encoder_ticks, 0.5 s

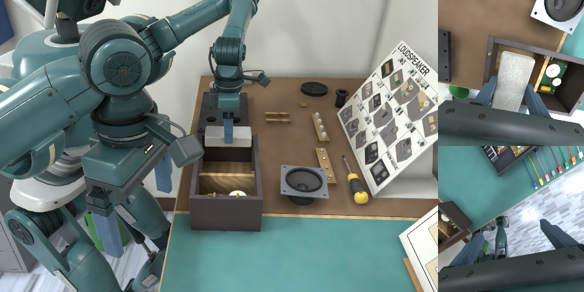R joints 123 63 -89 104 -66 115 -133, 381 -313 309, 0 0 -100, 0 -100 0, 110. L joints 121 46 -111 131 -73 78 100, 327 150 144, 1 0 -100, 35 -94 1, 54. Torso joints 321. Base. Camera 606 -600 656, -31 76 -57, 93 38 0
3449,2761,1034,3228,1295,3357,530,110,3426,2567,788,3534,1222,2935,3184,54,321,0,0,2048

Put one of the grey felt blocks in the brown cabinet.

3449,2761,1034,3228,1295,3357,530,110,3309,2550,711,3549,1050,2850,3236,44,321,0,0,2048
